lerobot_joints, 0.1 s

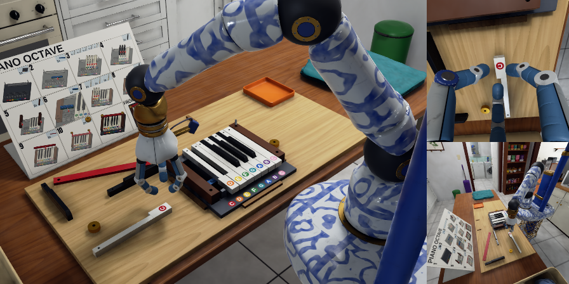R joints -59 29 -23 100 11 55 -112, 408 295 99, -1 -5 -100, -81 59 -2, 28, tips 0 -22 146, 19 11 147, -19 11 147. Torso joints 477. Base. Camera -248 689 765, 62 -51 -59, -64 -76 -2
{"j1.pos": -59.0, "j2.pos": 29.2, "j3.pos": -23.0, "j4.pos": 100.2, "j5.pos": 11.0, "j6.pos": 55.2, "j7.pos": -111.9, "grip.pos": 20, "thumb_x.pos": 0.0, "thumb_y.pos": -22.3, "thumb_z.pos": 146.4, "index_x.pos": 18.8, "index_y.pos": 10.6, "index_z.pos": 146.6, "middle_x.pos": -19.2, "middle_y.pos": 11.2, "middle_z.pos": 146.9, "t1.pos": 476.8, "forward.pos": 0.0, "left.pos": 0.0, "turn_left.pos": 0.0}

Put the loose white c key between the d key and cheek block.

{"j1.pos": -59.0, "j2.pos": 32.6, "j3.pos": -18.0, "j4.pos": 94.9, "j5.pos": 11.3, "j6.pos": 55.3, "j7.pos": -127.4, "grip.pos": 20, "thumb_x.pos": 0.0, "thumb_y.pos": -22.3, "thumb_z.pos": 146.3, "index_x.pos": 18.2, "index_y.pos": 11.0, "index_z.pos": 147.0, "middle_x.pos": -19.2, "middle_y.pos": 11.3, "middle_z.pos": 146.9, "t1.pos": 477.5, "forward.pos": 0.0, "left.pos": -0.2, "turn_left.pos": 0.0}
